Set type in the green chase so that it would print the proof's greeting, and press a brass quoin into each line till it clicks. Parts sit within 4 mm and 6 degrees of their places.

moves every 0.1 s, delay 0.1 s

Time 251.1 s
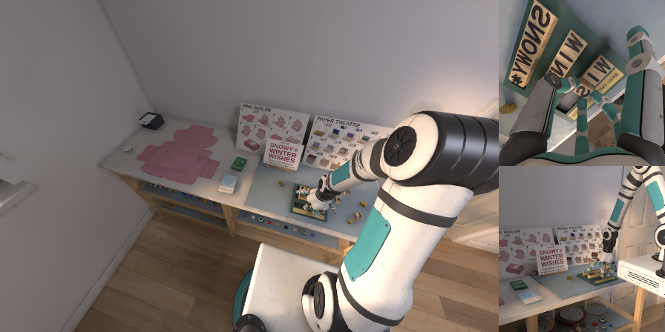C552 R579697339505599512444513418025t500480646i596469642m512518647r489516647l404469642e565543287

R500501497499500499500
R501501500493500501500
R502502501488500503500t500503499m497495497r501499499
R503504501490500503500t500501499m499498499r500500499
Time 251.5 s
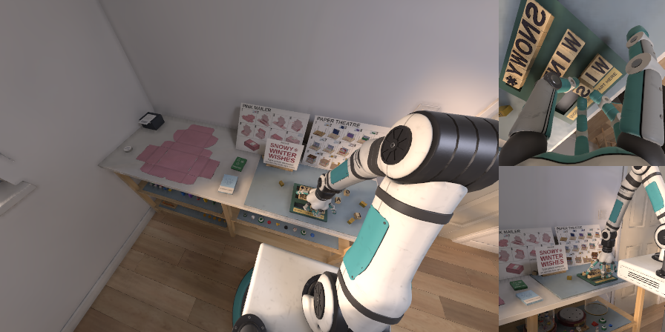C552 R580697339505600505444507418025t500480646i596469642m512518647r489516647l404469642e565544289

R504504500495500501500t500500499m500501500r500501500
R504502499t500500499r499501500
R503500499t500499500m501501500r499502501
Rm501501500
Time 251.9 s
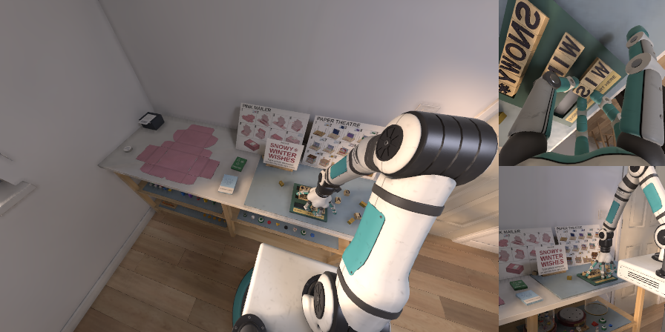C552 R581699339504600498444500417027t500479646i596469642m513519647r488517647l404469642e566547293

Rt500497500m502503500r498503500
Rt500496500m503503500r498504500
Rt500497500m502502500r498503500
R501498499
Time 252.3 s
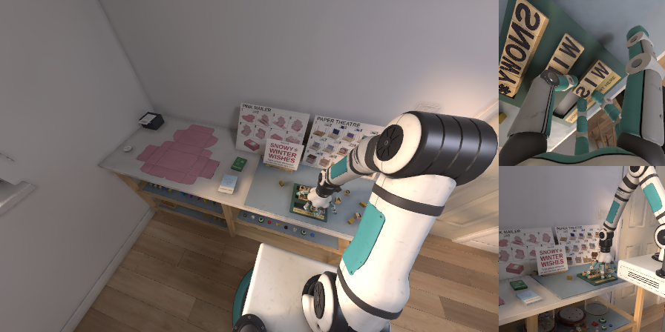C552 R581699339504600498444500417034t500475646i596469642m515521647r486520647l404469641e566547293

R501494499
R501489500500502500500l501500501
R505485504500510500500
R511483510501519500500i501500499l500499500
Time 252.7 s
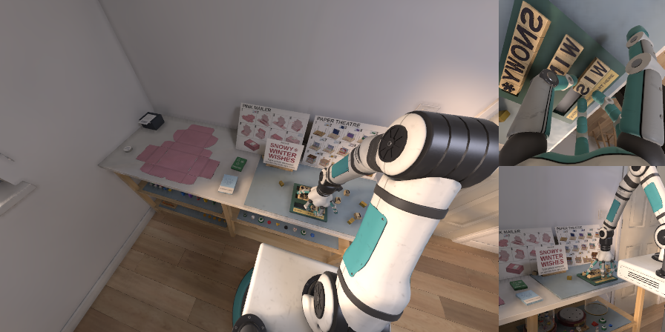C552 R581696339504600498441500419036t500475646i596469642m515522647r486521647l404469642e566546291

R518487517502531500500i508497495r499501500l492497495
R524492523502541500500i512496491m500499500l488496492
R527495525501546500500i512496491l488496491
R528495526501547500500t500499500i510497492l492497493
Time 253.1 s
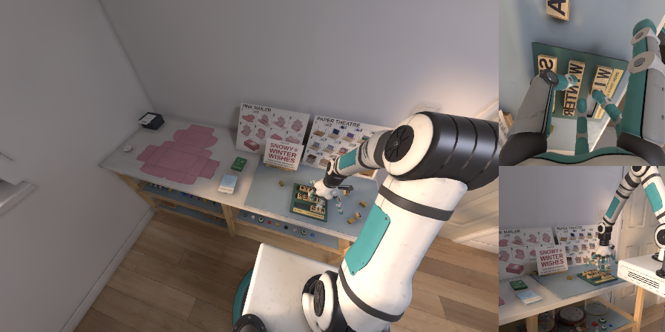C552 R589691348503600498409502458036t500475646i604466637m515522647r485521647l396466637e568546291

R528495526502548500500
R527495526502548499500i504499496r500500499l496499496
R527496526501548499500
R527496526501548500500
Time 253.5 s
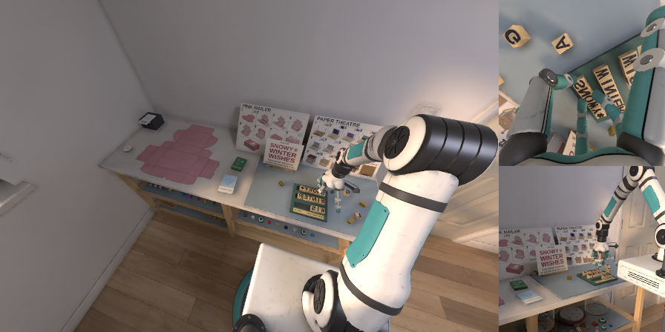C552 R601690359502600498404502527036t500474646i611464630m515521647r485521647l394466635e574551296

R528498526502548500500
R527500526502548500500
R527501526501548500500
R528502526501548499500
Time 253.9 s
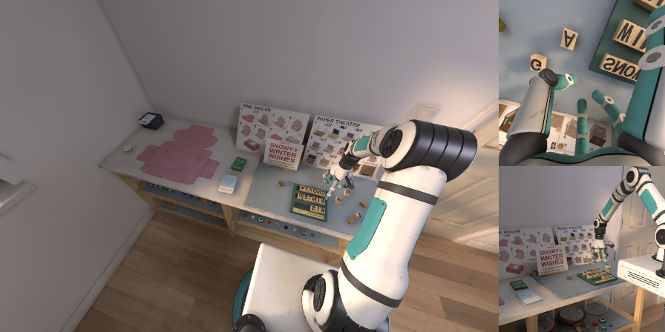C552 R613689371501600499445501584037t500474646i612464629m515521647r485521646l394466635e579558302

R528503526501548499500i500500501
R527503526501549500500
R527503526501549500500i501500500
R527503525501547500500
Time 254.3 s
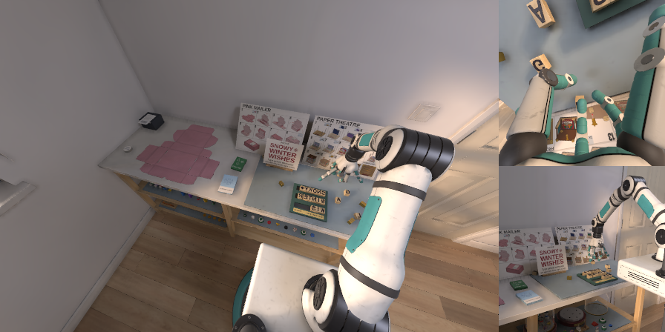C552 R624691383500600499515501599037t500474646i613463629m515521647r485521646l394466635e585568308

R525504523501544500500
R522505520501538500500
R514505514501527500500
R508505507501515500500
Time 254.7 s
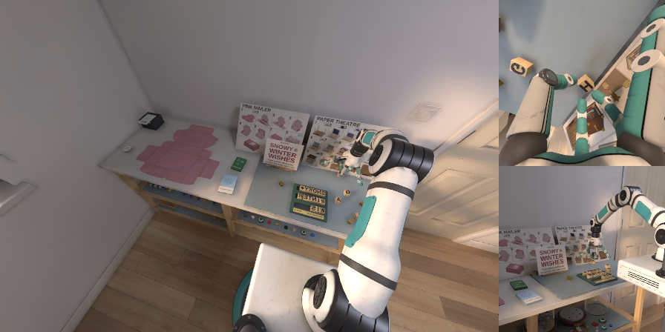C552 R634693393500600499568501573037t500474646i613464629m515521647r485521646l394466635e591580314

R503502503501506499500
R501500500
hold
hold
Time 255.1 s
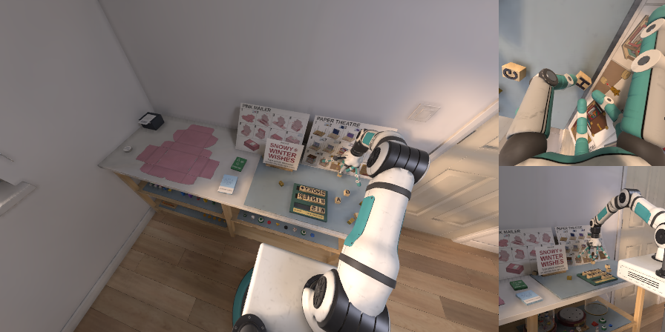C552 R636694394500600500575500566037t500474646i613464629m515521647r485521646l394466635e592584315

R500505499
R500511498t500501500m499498500r500499500l493498494
R500512498t500505500m497496500r502496500
R500509498t500508500r504493500
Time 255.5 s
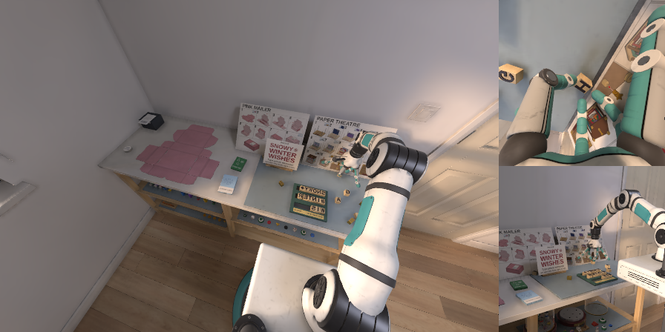C552 R636698394500600500575500567036t500474646i613464629m515520647r485521646l392465634e592585315

R500505499t500505500m496495499r503497500
R500502499t500505500m496495499r503496500l499499499
Rt500501499m499498499r501500500
Rt500505498i499500501m498496498r502498499l501500501
Rt500507496i496501504m497494496r503496497l504501504
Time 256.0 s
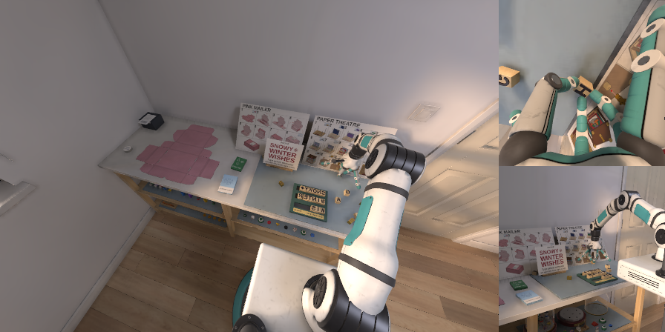C552 R636700394500600500575500567026t500479647i613464629m513518647r488516647l387463629e593586316

Ri492502507l508502507
Rt500507497m496493497l507502506
Rt500506498i493502506m497494498r501499500l507502506
R500496499t500504498m498495498r501500500
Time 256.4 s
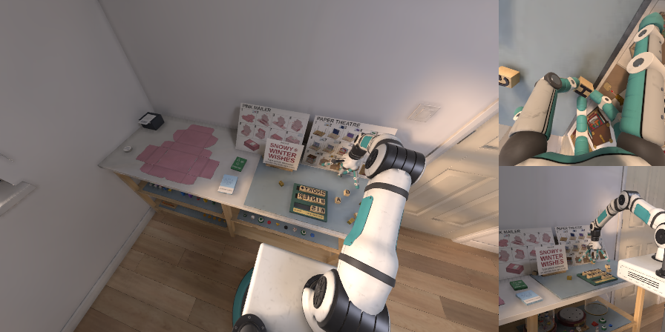C552 R636700394500600500575500567024t500480646i606466635m513518647r489514645l394465635e593586316

R500491499t500504498i498501501l501501501
R498484498500498500500m497494497r501500500
R495477495500494500500i501500499l499500499
R489477490501483500500i498500501l499499499
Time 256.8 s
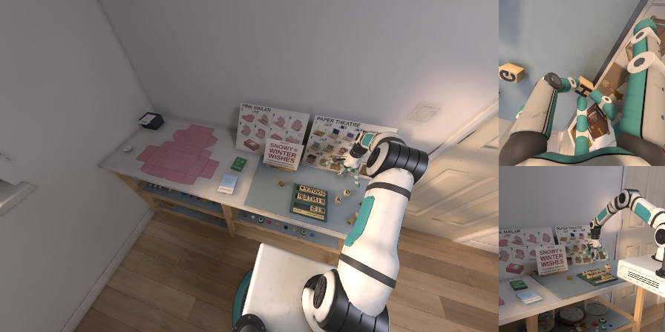C552 R635695393500600500573500568025t500480646i603467638m513518647r489515646l396466637e592584315

R481482483501470500500t500503499i497501502r501500500l498499499
R474489477501460500500
R470493473501454499500t500504498i497501502
R468495472501451498500r502499499l501500500
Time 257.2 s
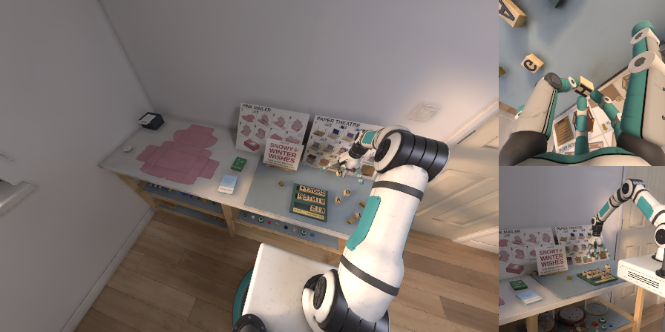C552 R626689386500600502534498594025t500480647i600467639m513518647r489515646l396466637e588572310

R468495472501450498500t500505497i497501502m496494497l504501503
R468495472501450498500t500505498i497501502l505502504
R469496471501450497500m496493497l506502504
R469497471501450497500i498501501l503501502
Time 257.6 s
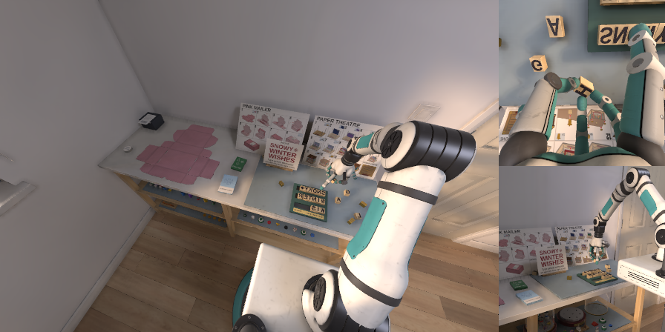C552 R613687374502600505461496592024t500480646i598468641m513518647r489515646l399467639e580559302

R468498472500450497500
R468499472500450496500r501500500l501500500
R468501471501450496500
R469503471500450496500
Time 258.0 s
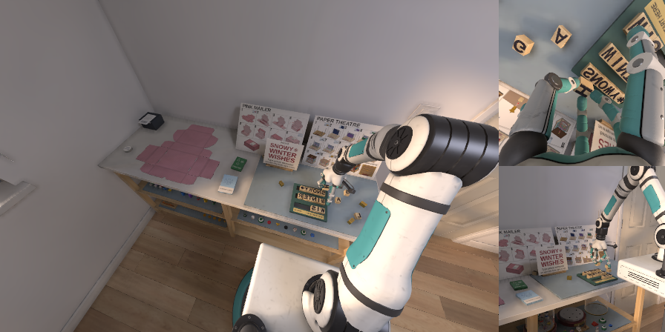C552 R599687362503600508409499541024t500480647i596469642m513518647r489515646l402468641e573550295

R469503472500450495500i499500500l502501501
R469503472500450495500
R468503471500450495500
R470504473500453495500
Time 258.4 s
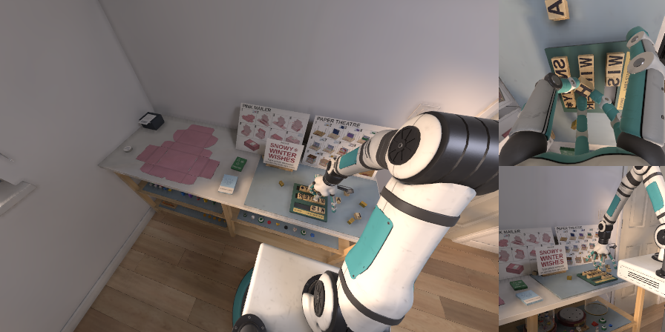C552 R585689351504599510405507468025t500480647i595469642m513518647r489515646l404469641e567544288

R473505475500457495500
R479506481500466496500
R487505488500478497500
R494504494500489499500
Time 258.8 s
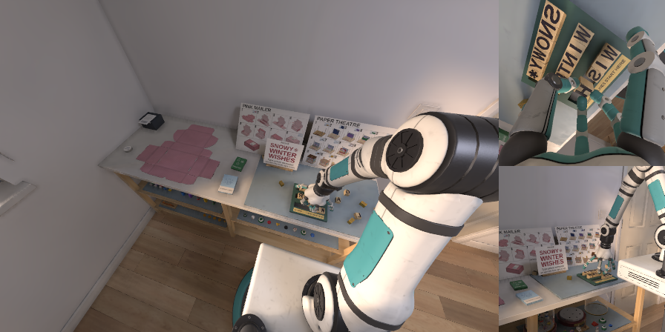C552 R575691342504599513438513422025t500480647i595469642m513518647r489515646l404469642e562541284

hold
R501500498
hold
hold
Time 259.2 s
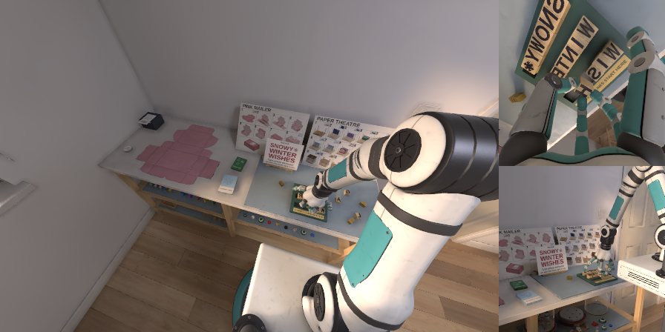C552 R574692341504599513443513419025t500480647i595469642m513518647r489515646l404469642e562541284

R500504499
R499509499499500500500
R500510499
R501507499
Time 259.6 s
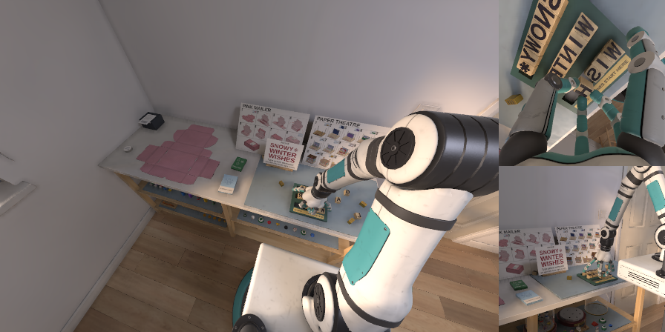C552 R574695341504599512443512419025t500480647i595469642m513518647r489515646l404469642e562542286

R502504498
R501502497
R500501496
R500501497499500500500
